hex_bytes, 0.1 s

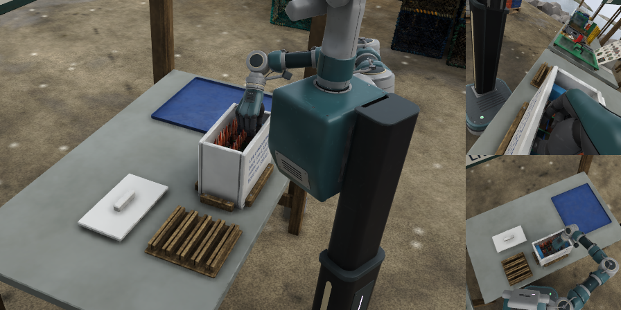R 111 874 1348, 16 98 -8, -41 -1 -91, 12, tips 15 28 124, 15 66 126, 6 44 74, -10 40 66, -21 39 59. Base. Camera 1063, 2 58 81, 100 -4 0

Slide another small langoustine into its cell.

7EB804867800800800E0C800800800800800800800800800800800800800800800800800800
